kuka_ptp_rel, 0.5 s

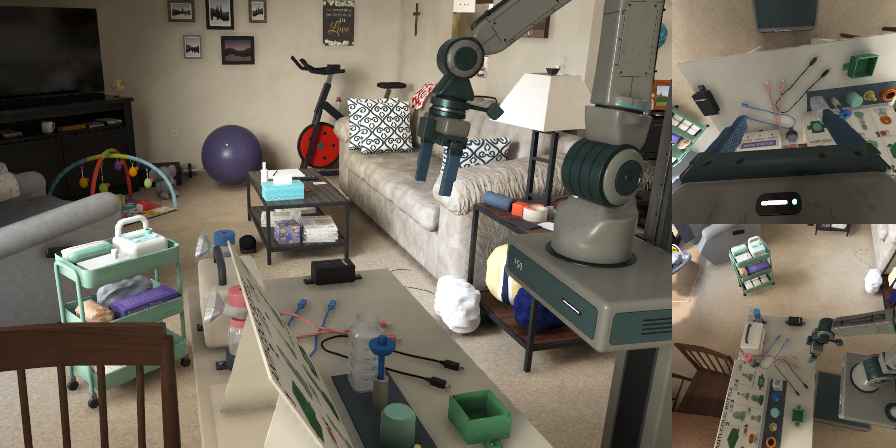R joints -16 -10 -24 136 -2 43 -9, 370 -48 325, 17 2 -99, -5 100 1, 110. Torso joints 577. Base. Camera 753 1007 599, -18 -93 -31, -98 18 1

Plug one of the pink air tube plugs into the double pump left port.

PTP_REL {A1 9.25, A2 18.32, A3 -12.98, A4 -4.17, A5 32.19, A6 -10.98, A7 -48.72}
